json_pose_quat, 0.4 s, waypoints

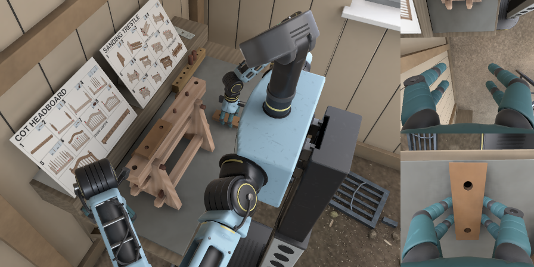R 281 -355 28, -1 0 -100, 1 100 0, 43, tips 19 -28 130, 19 31 131, -19 30 131, -19 -29 131. L 334 359 395, 10 -1 -99, -99 3 -10, 72, tips 19 44 131, 19 -44 131, -19 -44 131, -19 44 131. Base. Camera -14 578 1201, 26 -55 -80, -91 -42 0
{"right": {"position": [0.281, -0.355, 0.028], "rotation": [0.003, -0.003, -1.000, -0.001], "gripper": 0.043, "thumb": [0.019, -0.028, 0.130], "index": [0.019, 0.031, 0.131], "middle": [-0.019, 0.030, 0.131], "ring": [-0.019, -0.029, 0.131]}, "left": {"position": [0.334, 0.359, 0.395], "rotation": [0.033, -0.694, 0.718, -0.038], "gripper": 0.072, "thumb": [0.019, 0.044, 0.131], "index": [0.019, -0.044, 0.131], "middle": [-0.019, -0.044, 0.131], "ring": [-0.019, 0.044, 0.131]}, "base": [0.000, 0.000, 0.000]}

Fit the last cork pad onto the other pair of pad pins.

{"right": {"position": [0.280, -0.361, 0.112], "rotation": [0.020, -0.039, -0.999, -0.012], "gripper": 0.028, "thumb": [0.019, 0.003, 0.118], "index": [0.019, -0.017, 0.106], "middle": [-0.019, -0.017, 0.106], "ring": [-0.019, 0.017, 0.106]}, "left": {"position": [0.334, 0.360, 0.394], "rotation": [0.039, -0.696, 0.716, -0.038], "gripper": 0.073, "index": [0.019, -0.045, 0.131], "ring": [-0.019, 0.045, 0.130]}}
